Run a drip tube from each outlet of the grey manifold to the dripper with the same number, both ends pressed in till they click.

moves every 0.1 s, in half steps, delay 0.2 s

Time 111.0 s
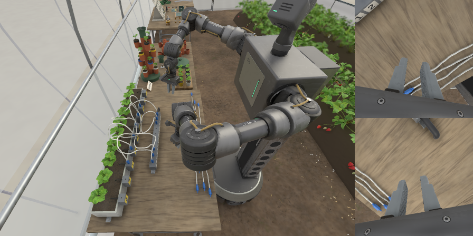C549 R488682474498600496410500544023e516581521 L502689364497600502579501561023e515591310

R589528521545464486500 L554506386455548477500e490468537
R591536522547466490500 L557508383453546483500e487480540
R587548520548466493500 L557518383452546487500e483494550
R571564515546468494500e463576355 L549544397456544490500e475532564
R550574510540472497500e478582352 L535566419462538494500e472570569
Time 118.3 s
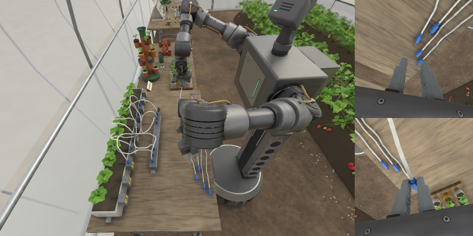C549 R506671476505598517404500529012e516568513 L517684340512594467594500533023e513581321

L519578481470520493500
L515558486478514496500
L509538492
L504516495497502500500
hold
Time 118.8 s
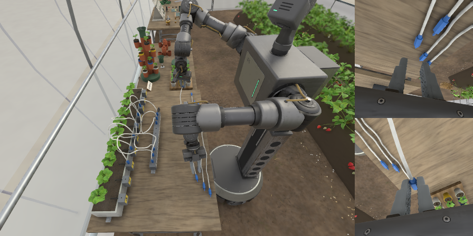C549 R506671476505598517404500529012e516568513 L521704336511581442598500518023e507600340

hold
hold
L498516506504500501500
L497532510507498500500
L498540509507498500500
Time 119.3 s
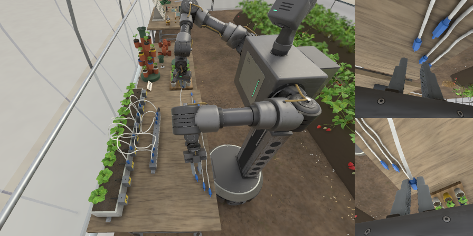C549 R506671476505598517404500529012e516568513 L521705336510581442599500517023e507602340

L498536506
L499532504
L500522503502500501500
L500512500
hold
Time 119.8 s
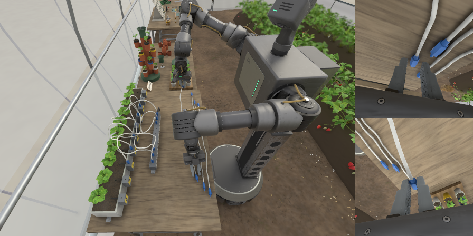C549 R506671476505598517404500529012e516568513 L521714337511583445598500518023e508608340

L500502500
L500500500500500500477
hold
hold
hold
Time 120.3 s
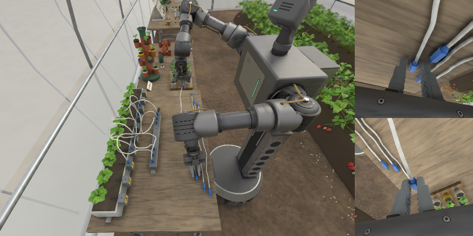C549 R506671476505598517404500529012e516568513 L521715337510583446598500518018e508609340

hold
hold
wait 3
L501502498500500500520
hold
hold
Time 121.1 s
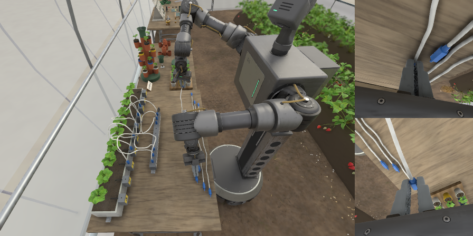C549 R506671476505598517404500529012e516568513 L520715337510583446598500518003e508609340

hold
L500500500
hold
L500492503
L502480501
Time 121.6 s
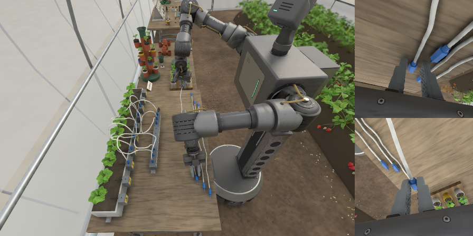C549 R506671476505598517404500529012e516568513 L521715337510583446598500518023e508609340

L501462498
L501444496496502499500
L502450491
L504474488496500499500
L504494488
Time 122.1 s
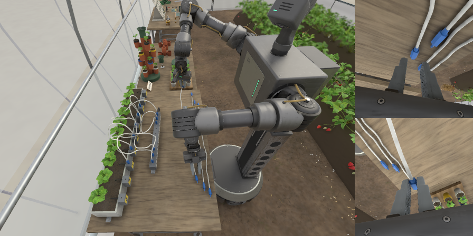C549 R506671476505598517404500529012e516568513 L521706337510582444599500517023e507601339

L502502491498500499500
hold
hold
hold
L500518500
L500534500
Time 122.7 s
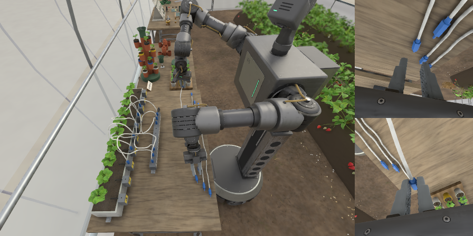C549 R506671476505598517404500529012e516568513 L521705335510582443598500518023e507601338

L498544499500502500500
L498542499
L500536500e500526513
L502526501
L500512500
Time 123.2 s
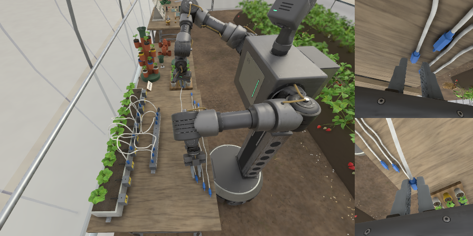C549 R506671476505598517404500529012e516568513 L521714335510582443599500517023e508609340

hold
hold
L500500500500500500477
hold
hold
hold
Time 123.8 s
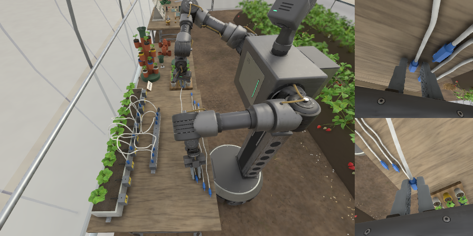C549 R506671476505598517404500529012e516568513 L521716335510582443599500517022e508610341

hold
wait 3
R500496500 L502484501
R498492499 L502464501502498501500
R494488501496504502500 L500430507506494502500
R489484502490508503500 L499404514513488502500
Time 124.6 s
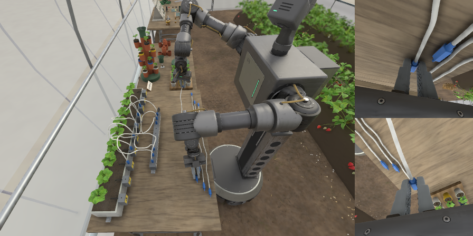C549 R506670476505598517404500529012e516567513 L521714335510582443599500517012e507607340

R479480502484512505500 L499386529521480505500
R467478501480514507500 L499382542527474507500
R452480502477518511500 L489384552533468509500
R437482501474520511500 L476388559536464512500e545400426
R422482502472522514500 L457398565539462519500e548414431
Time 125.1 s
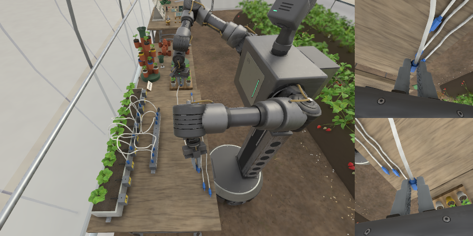C549 R500666476502600505407500537012e522567523 L521688342513591459595501532012e512581324

R409484502471524516500 L441410573541460523500e545438436
R403488503470526517500 L429428579541458525500e534468448
R399492502470526520500 L419446582539456529500e519486467
R397496501472524521500 L413466585535456533500
R396496503472526524500 L409480587534458535500
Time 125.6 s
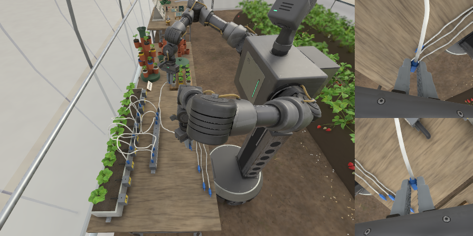C549 R478662477488597481417501556012e526574534 L507665360503600496578500563012e522567311

R400498504474526525500 L408494584530458537500
R406500503474526525500 L409500582527458540500
R413502500475526527500e500540513 L415504579524458545500
R422508502477526528500e502542514 L422512572521458545500
R436522500479524529500 L434540563517456547500
